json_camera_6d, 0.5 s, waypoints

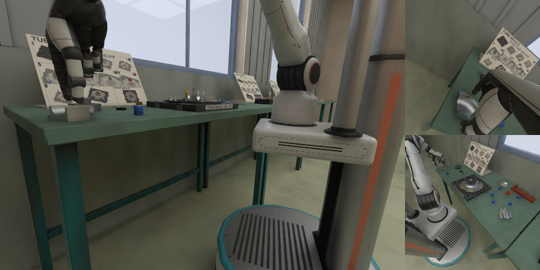R -288 -94 419, -2 98 22, -69 -17 70, 53, tips 21 15 177, 21 117 178, 9 62 105, -14 57 94, -30 55 84. Base. Camera 888, 3 -98 -21
{"arm": {"position": [-0.288, -0.094, 0.419], "rotation": [-0.722, 0.137, -0.678, -0.691, -0.173, 0.702], "gripper": 0.053, "thumb": [0.021, 0.015, 0.177], "index": [0.021, 0.117, 0.178], "middle": [0.009, 0.062, 0.105], "ring": [-0.014, 0.057, 0.094], "little": [-0.030, 0.055, 0.084]}, "base": [0.000, 0.000, 0.000]}

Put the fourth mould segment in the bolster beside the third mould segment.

{"arm": {"position": [-0.290, -0.082, 0.425], "rotation": [-0.720, 0.124, -0.683, -0.694, -0.169, 0.700], "gripper": 0.046, "thumb": [0.021, 0.020, 0.177], "index": [0.022, 0.113, 0.178], "middle": [0.009, 0.062, 0.104], "ring": [-0.014, 0.057, 0.094], "little": [-0.030, 0.055, 0.085]}, "base": [0.000, 0.000, 0.000]}
